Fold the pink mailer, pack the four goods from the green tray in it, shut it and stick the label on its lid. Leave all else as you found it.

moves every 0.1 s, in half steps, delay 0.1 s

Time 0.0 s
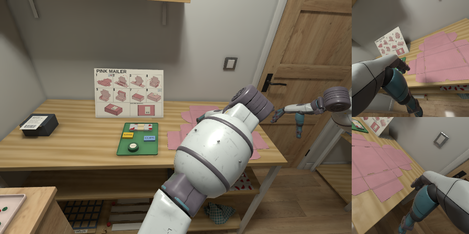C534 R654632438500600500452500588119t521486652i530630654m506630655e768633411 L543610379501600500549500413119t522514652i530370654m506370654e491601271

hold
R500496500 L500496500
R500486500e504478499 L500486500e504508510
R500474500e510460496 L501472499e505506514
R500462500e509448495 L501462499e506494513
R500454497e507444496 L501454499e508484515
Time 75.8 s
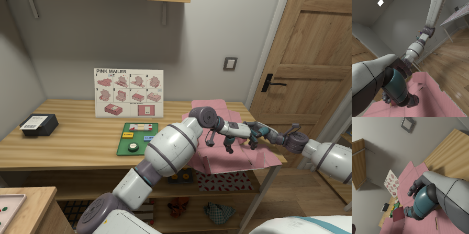C534 R596637429402504481481513597037t521530653i530586655m506587654e716622320 L581630389544588517411545495070t522487653i530396655m506397655e461632304

L547508445505482466500
L554514444506484465500
L557518441506484465500
L557520444506484465500
L554522449508486466500
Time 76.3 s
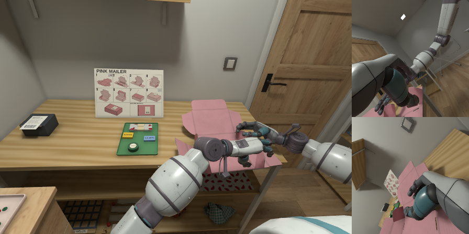C534 R596637429402504481481513597037t521530653i530586655m506587654e716622320 L595632375564571529430570484070t522487653i530396655m506397655e466649281

L542530466509486468500
L526542487512484468500
L511554512513482470500
L498562528516480473500
L494550527513484481500
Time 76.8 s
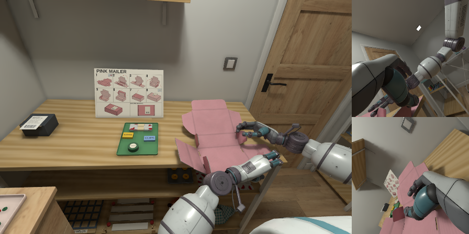C534 R596637429402504481481513597037t521530653i530586655m506587654e716622320 L603641372576547545455588484070t522487653i530396655m506397655e487666256

L498526513505492490500
hold
hold
hold
L500500500
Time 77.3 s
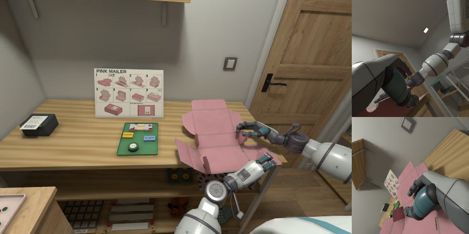C534 R596637429402504481481513597037t521530653i530586655m506587654e716622320 L602646374576540551462591485070t522487653i530397655m506397655e495669251

hold
R500498497
R500498497 L500500500
R500500497
hold
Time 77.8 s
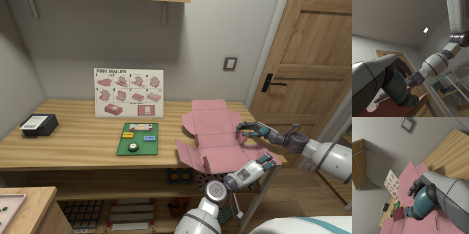C534 R596636429402504481481513597037t521530653i530586655m506587654e717622319 L602646374576540551462591485070t522487653i530397655m506397655e495669251

hold
R502500487503502500500e501512483 L497492508
R504500475506502500500e502526466 L495484515500502500500
R506500468511502504500e498536459 L493480519
R505500466517500504500 L494482521500502500500
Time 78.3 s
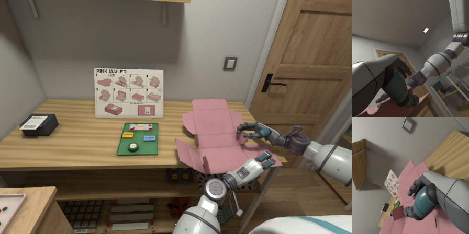C534 R597636425402504482482510598037t521530653i530586655m506587654e717627314 L601644376577540550462591485070t522487653i530397655m506397655e493668255

R504500462520500504500 L494480521
R503500455517500504500m500499500 L496482520t499500500
R503504452511500504500 L497484521
R503508452 L497486521
R501512453496500501500 L497488524
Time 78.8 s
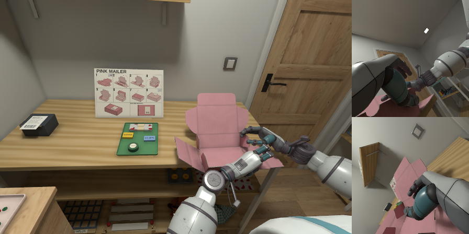C534 R598637414402505483483496598037t521530653i530586655m506587654e718634302 L600639382577540550462591486070t522487653i530397655m506397655e492667261

R501514456492500499500 L497490524t498500500
R502516472503498500500 L498494515
R501516489517498504500m499499500e475538474 L498498507
R500514497525500504500e458552476 Lt497499500
R499514499525500502500m500499500e456550477
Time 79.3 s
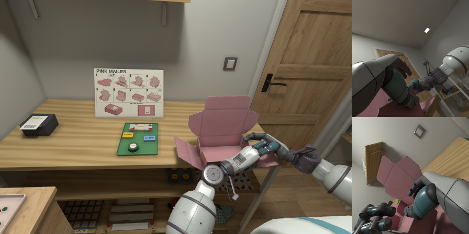C534 R599640406402505483482490598036t522530653i530586655m506586654e716640295 L599637385577540550462591485071t522488653i530397655m506397655e492667264

R499510499517500501500e468536485
R499508499507500502500t497499500
R492508499
R484506500t494497500
R482506500499500501500 Lt500499499
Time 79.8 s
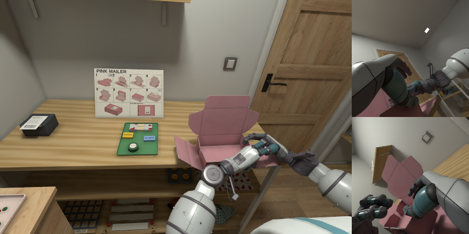C534 R598641406402506483482479596034t525532653i530586655m506586654e712644293 L600637385577540550462591486071t520488653i530397655m506397655e492667264

R480506499t493496501
R480506499497500500500 Lt501499500
R483506499t493495500 L499502496t501498501i500501500m500502500
R490506501499500501500 L486504467499502501500t501495501i500505500m500505500e475492472
Rt493496499m499500501 L465508440497502503500t501495500i500508500m500505500e449486446
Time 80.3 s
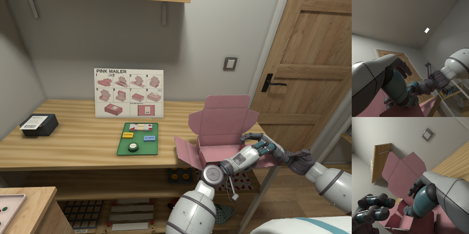C534 R594640406402507483482481597035t523530654i530586655m506586654e711644295 L599637384577540550462591486068t521486653i530397655m506397655e490666262

L433508442494502505500i500505500m500505500
L407506462493504507500t500497500i500505500m500505500
L395500478491506508500t500497500i500504500m500505500
L393504482490506509500t500496500e416450468
Rm500500499 L392502481488506508500t500498500m500501500e420448467
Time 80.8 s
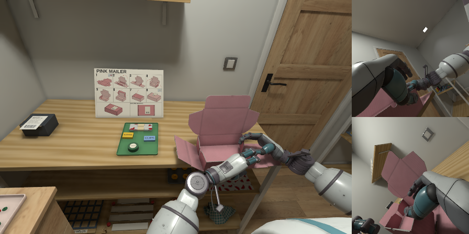C534 R593640406402507483482481597036t521530653i530586655m505586655e711643295 L578639372576547545456588481053t521480653i530406655m506406655e470657249

Rm500500499 L391502479490506506500t500492499i500506499m500503499e427450463
L392504478491506508500t500501500i500501500m500501500e433450463
L393504482491506508500t500501500i500499500e440450465
L392508486491506508500t500502500m500499500e449452470
L392512489494508508500e455456476
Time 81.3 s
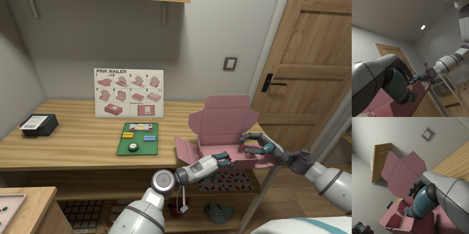C534 R593640406402507483482481597036t521530653i530586655m506586654e711643295 L550640365574556537449583476049t521477653i530408655m506407654e453644239

L392516489497510508500e460460485
Rt495496500 L391518492497512508500e462464491
L390518493495512507500e466464498
L391518495494512508500e467464502
L391520498495512510500e468464509
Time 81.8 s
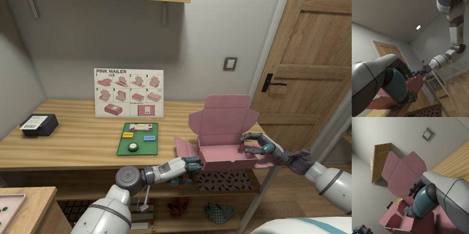C534 R593640406402507483482481597036t521530653i530586655m506586654e711643296 L521644361573562528442578479049t521477653i530407655m506407654e444634236

L395520505497512508500e470466521
Rt496497500 L414514536498514507500
Rm501500500 L439512570498514504500
L463508597497514503500e531534622
L482506607497512503500e561556633
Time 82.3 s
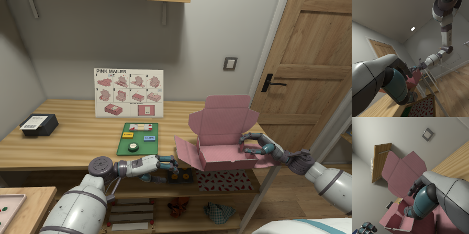C534 R593640406402507483482481597037t521529653i530586655m506586654e711644295 L499648369573566518436575484049t521477653i530407655m506407654e443634253

L509512604500510503500e564546627
R500508500t495497499m499500500 L528520592500508503500
L525516558
L511506522
Rt495496500
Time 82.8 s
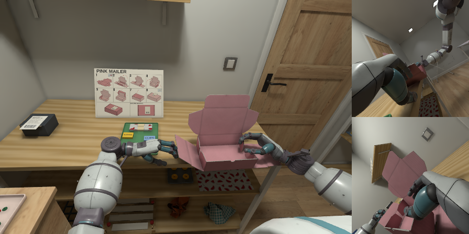C534 R593640406402506483482482597035t522531653i530586655m506586654e711643296 L501651390574567512434575489048t522476653i530407655m506407654e453640276

L500500500t499502500
hold
Rt495496500 Lt500501500
Rm499499500 L500502503
L500502503
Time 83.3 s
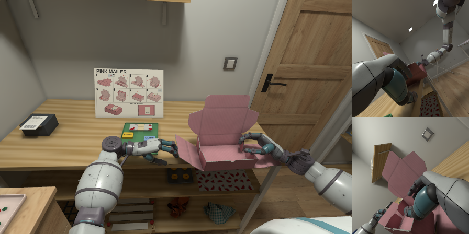C534 R593640406402507483482481597036t522530653i530586655m506586654e711643295 L501651390573567513434574488049t522476653i530407655m506407654e453640276

Lt499501501
Rt494496501
Lt499502501
hold
hold
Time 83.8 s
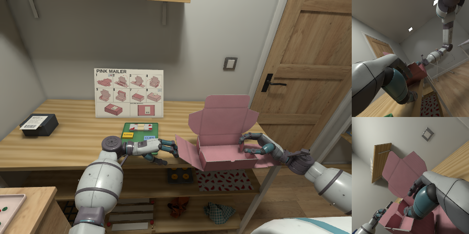C534 R593640406402507483482481597037t521529654i530586655m505586654e711643295 L501651391573567513434574488048t522476654i530407655m506407654e453640276

R500512500499500501500 Lt498503500
R500516500497500503500
R499516501t494497499
R497516500499500501500t494497499m501500500 Lt498504500
Rt493496499
hold
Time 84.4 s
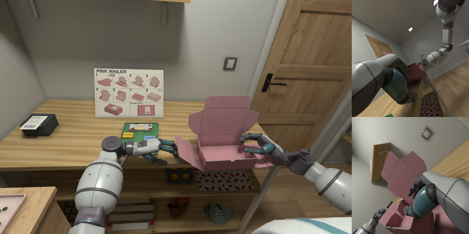C534 R593641406402506483482483597034t523532653i530586655m506586654e711643296 L501651390573567513434574488049t522476653i530407655m506407654e453640276

R500512500t492493500
R500514500m499501500
R500516500t491492500 Lt498505500
R500518500
L500504503
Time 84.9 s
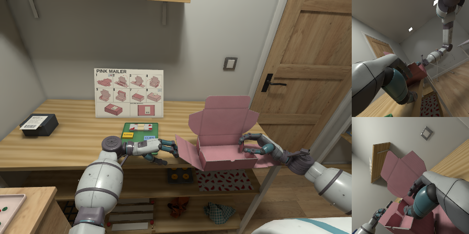C534 R593641406402507482482483597034t523532653i530586655m506586654e711643296 L501651390573567513434574488049t521477653i530407655m506407654e453640276

Rt490491499m499500500
hold
Rt489491499
Rt489491500 Lt498506500
Rt488491500m499501500 L507496507501500499500
Rt488491500 L527478521500504494500
L546462534502506490500
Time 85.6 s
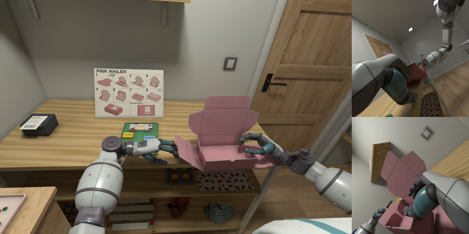C534 R593641406402507482481483597036t523530653i530586655m506586654e712643296 L502650391574566513435575489052t520480653i530407655m506407654e455641278

Rt488492499 L557454538501506489500t501498500
Rm499500500 L562458531502506487500t502496500
Rt487493499 L567464521502504485500e531514526
L570472513501500483500
L570480510501500483500
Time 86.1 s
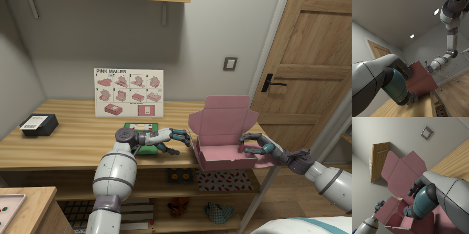C534 R594641406402507482481483597037t522529653i530586655m506586654e712642296 L518639398582557510444582493051t521478653i530407655m506407654e463644287

L572490509502500487500t500499500m499499501
Rt487493499 L567500510
L560506508498500504500
L549508507497500518500i500499500
L538506507498498528500i500498500m501500500e474476513
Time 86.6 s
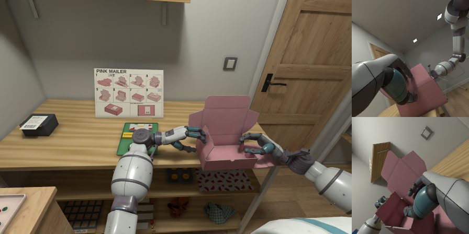C534 R593641406402507482481483597036t522530653i530586655m506586654e712642296 L536637400584554510447584493049t521477653i530408655m505408654e470648290

L531506505496498535500i500499500m501498500
L525508504495500539500
L520508504496500541500i500501500
L515508505498500540500t500498500i500502500m500500501
L514510504496500538500t500496500
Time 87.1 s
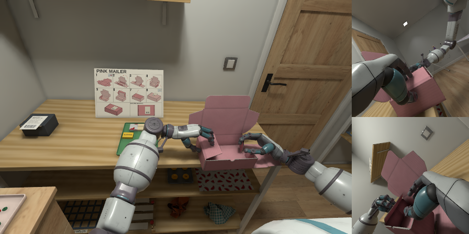C534 R593641406402507482481483597036t521530653i530586655m505586654e712642296 L541640401561579508422562490050t521477653i530407655m506407654e460638296

L511510504495500539500t500494499i500503499m500501500
L511512504495500539500t500494500i500503500m500502500
L510514505496500538500i500503500
L508520503496500535500t500496500
L507522502495500534500t500495499i500503500m500503500
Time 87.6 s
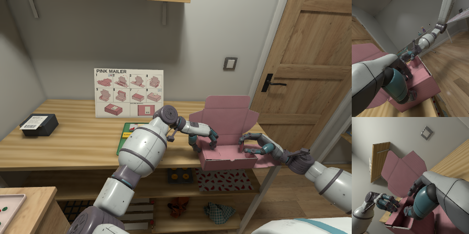C534 R593641406402507482481483597036t521530653i530586655m505586654e712642296 L543643401530595504406531488042t521473653i530411654m506409654e456628304

R499520499 L505522503495500531500m500503500
Rm500501501 L504522504497500527500t500496499i500502500
Rt487492500 L503522503497500521500t500497500i500502500m500502500
L500520503499500517500t500497500m500502500
L500518503499500514500i500502500
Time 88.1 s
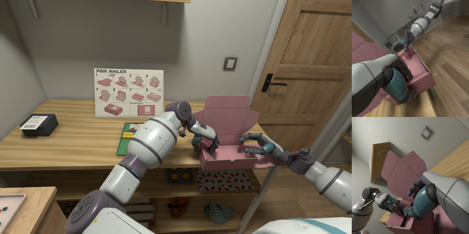C534 R594641406402507482482483597037t521529654i530586655m506587655e712642296 L542649401507600501401507488035t521469653i530414654m506412654e457623311

Rt487493499 L499518501498500513500t500497500i500503500m500502500
Rm500499499 L497516503498500510500t500497500
Rt487494498 L496514504499500508500i500503500m500502500
L494514502499500508500t500497500m500502500
L496512501t500497499i500503499m500503500
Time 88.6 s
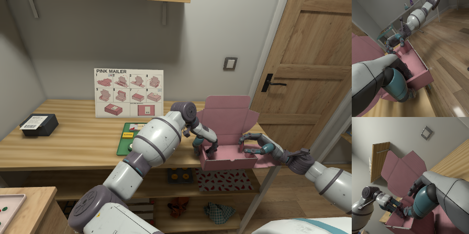C534 R593641406402507483482484597036t521529654i530586655m506586654e712642296 L541652401497600500401497488029t522465653i530416654m506415654e458622313

L497510503498500504500i500503499
Lt500498500
Rm499500500 L498506504500500503500t500499500i500502500
L498508504501500504500t500498500i500503500m500502500
L498508504t500497500i500504500
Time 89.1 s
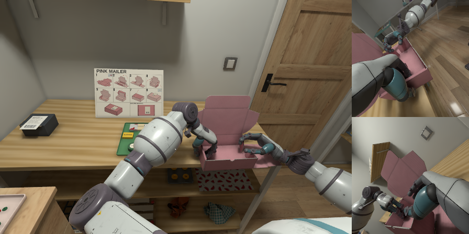C534 R594641406402507483482483597036t521530653i530586655m506586654e712642296 L541653401494600499401494488025t522463652i530417654m506417654e458622313

L497508505498500504500t500496499
L497510505t500495499i500505499m500502499
L497512505498500504500m500503499
L496512504t500494498i499506498
Rt488492499m500501500 L494512505t500493498
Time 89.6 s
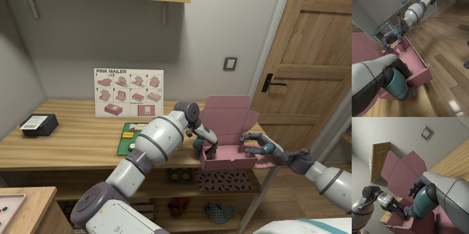C534 R594641406402507482482483597035t521531653i530586655m506586654e712642296 L541653402491600499401491488024t522462652i530418654m506417654e459622314

L491512505500500494500t500492498i500507499e491500490
Rt488491499 L491510505502498487500t500492498i500507499m500504500
L491508505502498485500t500491497i500508498m500504499
L491508505501500483500t500491498i499509498
L493506504501500483500t501489497i499511497m500506498
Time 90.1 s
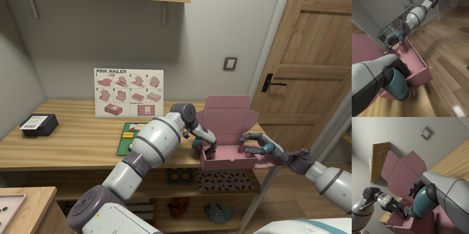C534 R594641406402507482482484597036t521531653i530586655m506587654e712642296 L540654402500600500401500488021t522460651i530418654m506418654e457623310

Rt488491499 L493504504503500482500
Rt488491499 L493504504503500482500t501489497i500512497m500507498
Rt488491499 L493502504503500482500t501488497i500513497m500507498
Rm499500501 L494502502503500482500t501488497m500508498
L496502504501500483500t501487496i500515495m500508497
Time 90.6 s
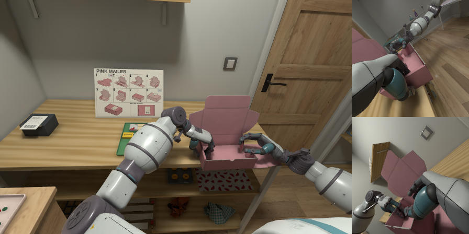C534 R593641406402507482482483597037t521530653i530586655m506587654e712642296 L540653402516599502402516488019t522458651i530419654m506418654e456627305

L496502504501498489500t501485496i500516495m500509497
Rm499500500 L497502503499498493500
Rt489491499 L497502503500500494500t501484495i499516495m500509497
Lt502483495i499516495m500509497
Rm499500499 L500500503500500497500t502482494i499516495m500509497
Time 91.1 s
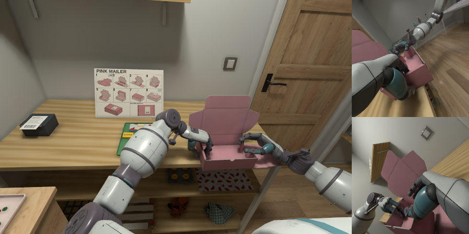C534 R593641406402507482482483597037t521529653i530586655m506586655e712642296 L539653402524597503404524488014t522456651i530422654m506421654e456628303

L500500503500500497500t502481494i499516495
Rt489492499 Lt502480493i499516495m501508497
Lt502479492m501507497
Lt503479492i500514495m500507498
Lt503478492i500515495m500507498
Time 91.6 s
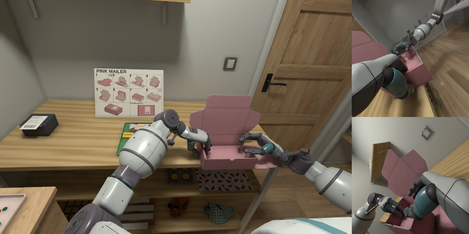C534 R593641406402507482481483597038t521528653i530586655m505586654e712643296 L539653402525597503404525488004t521452651i529428653m506427653e456628302

Rt490494500 L504500502500500503500i500515494
L507500502498500515500t504477491i500516494m500508497
L510500502497500530500
Rm500500501 L511498504496500535500
L510498502497500532500
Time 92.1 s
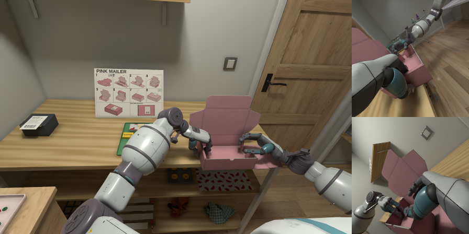C534 R593641406402507482481483597037t521529654i530586655m505586654e712643296 L539653402511599502401511488004t521453651i529429653m505428653e456624308

Rt491494499 L507502502497500524500
L504508502498500515500
Rm500501500 L503512503498500513500t503475490i500514494m501506498
L503514503499500511500t502483494i500509497m501504499
Lt500496499i500502500m500501500
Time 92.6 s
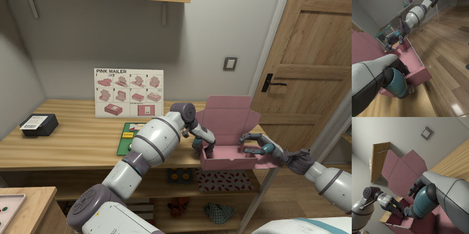C534 R593641406402507483482483597036t521530653i530586655m506586655e711643296 L540654402494600500401494488004t522454652i530430653m506429653e458621313

Lt500501500i500499500m499500500
Rm499500499 L500514503499500501500m499499500
L500510503i500499500m500499500
Lt500500499m500498500
Lt500503500i499496500m500496500
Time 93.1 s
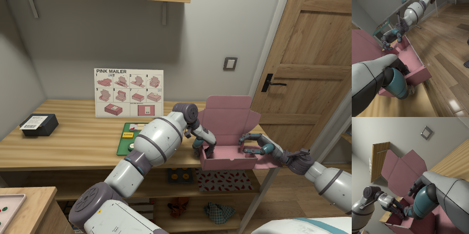C534 R593641406402507482481483597036t521530653i530586655m506586654e712643296 L540655402492600499401492488008t521456652i530428653m505427653e458621314

Lt500507500i499492500m500493500
Lt500508501i500490501m500495501
Lt500505501i501494501
L501488501i501499501m500499501
Rt491492500 L501448501
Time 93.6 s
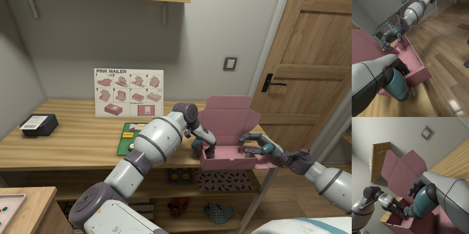C534 R593641406402507482482483597036t521530653i530586655m506586654e712643296 L540655402492600499401491488024t521464653i530419654m505421654e458621314

Rm499501501 L499412501
L494410500500500503500
L489434496498500504500e487464519
Rm499501500 L482462495498500507500
L478484496497500508500
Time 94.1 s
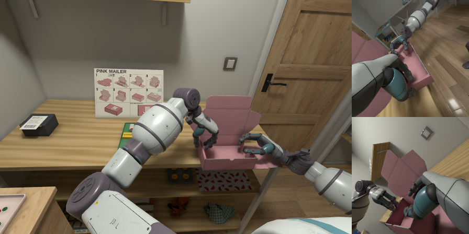C534 R593641406402507482482483597037t521529654i530586655m506586655e712643296 L538636401489599499401489488023t521464653i530420655m505420654e455613318

L486502499
L497510503
L501516501
Rt492494499m500501500 L501516501
L501522501
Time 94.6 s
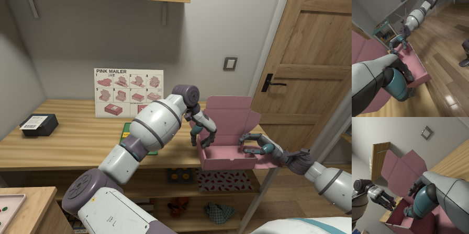C534 R593641406402507482481483597037t521529654i530586655m505586655e712643296 L535637400487599498402486488023t521464653i530420655m505420654e454613318

L500528503
L497538503
L494544502500500503500i500496501
Rt491491500 L494542502i500495502m501498501
Li500493503m501496502
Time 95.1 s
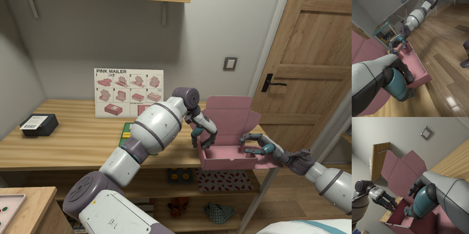C534 R594641406402507482482483597035t521531653i530586655m506587655e711643296 L537638401488599499401488488019t521464653i530425652m505423653e455614317

Li500491504
Li499490504m500495503
L489540502500500506500i499488504m500494503
R505494503501504499500t492491500 Li499487504m500494503
R521462506503506495500e538464501 Li500486504m500494503
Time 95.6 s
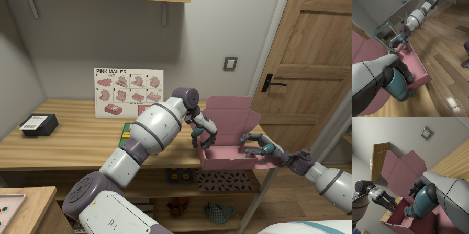C534 R594640406402508483482483597039t519528653i530586655m506587655e713642296 L537638400489599499401489488020t521464653i530425653m506422653e455614317

R530442513504510489500e563434511 L491542502m500494503
R532444518505514482500t503503500m500499500e574410523 Li500485504m500493503
R523462525505512482500t507507500e555422526 Li500484504
R512476538504506489500t507505500i500502500m500502500 L493542504i500483504m499493503
R508490506505502493500t504499500i500505500m500506500 L499516508500504506500i500483504m499493503
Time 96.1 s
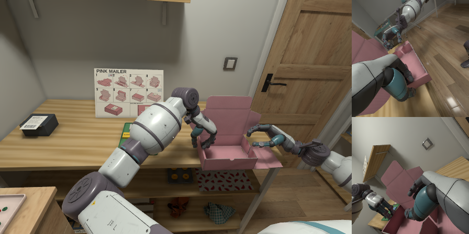C534 R601628410402521492488481597039t520527653i530587655m506587655e727624302 L536638400489599499401489488021t521464653i530424653m506421654e455614317

R517500453509502495500t502493500i500508500m500509500 L509480516502508506500i500482504
R531504438519502491500t501490500i500510500m500510500 L540472524510508502500i500484504
R545498457529500488500t500489500i500511500m500510500 L574478526517504498500i500506499m500500501
R550498478535500485500t500491500i500509500m500508500 L592504525520504496500i500512497m500504498
R549502489535502485500t500495500e496526450 L593520530520502493500i500512497m500505498
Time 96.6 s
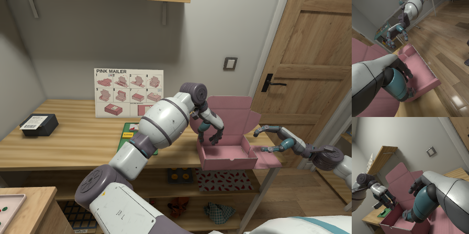C534 R610628401405531499487463592066t521515653i530601655m505601655e731626287 L549634407489599509401490492028t521464653i530414656m505416656e462614324

R546504494534502484500e494524454 L568548525517502493500
R544502493534502484500e490528455 L536580514
R543502488535500485500e482536455 L513594502504500499500
R542504487535500485500 L504592499
R540506488536498487500 L500576500
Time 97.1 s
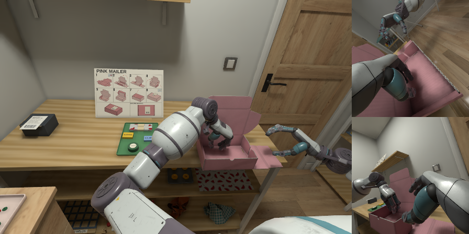C534 R622629399411543512480437575070t521513653i530603655m505603655e729634275 L559652411492598516401493492024t521464653i530419655m505419655e468624322

R538510485536496487500 L500560500
R532516482535492488500 L497542500
R524522482535488491500
R517524483533486492500e458542486 Li501494502
R513524481533484492500e466532492 L490538501i501493503
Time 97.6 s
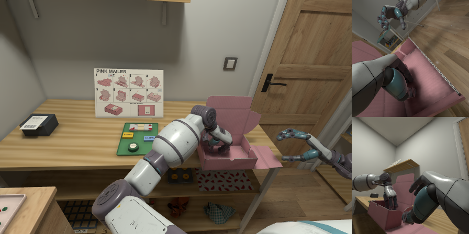C534 R631632393414546521468419549070t521513653i530603655m505603655e718646267 L560656411495598517400496492021t521464653i529425652m505419655e469626320

R513524478534482494500e470526497 Li501491504
R511526477534480494500 Li501491504
R509526476532480493500 Li502490504
R510526478532480493500 Li502489504
R505520485522486494500 Li502488504
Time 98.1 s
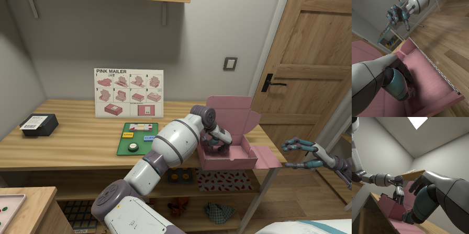C534 R635638386413544522458410515070t521513653i530603655m505603655e710652266 L560656411495598517400497492021t521464653i530424653m505419655e468626320

R500508497509492498500 Li502487504
hold
Li502486504
Li502486504
Li502485504
R498504507 Li502484503
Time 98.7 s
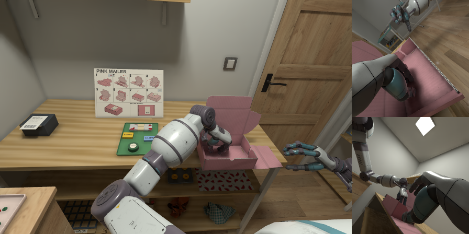C534 R635639385413544521457410510070t521513653i530603655m505603655e710652267 L560656411495598517400497492022t521464653i530423654m505419655e468626320

R498504510
R496504511 Li502483503
Li502483504
Li502482504
hold
Li502482504
R501524504499502501500 Li502481504
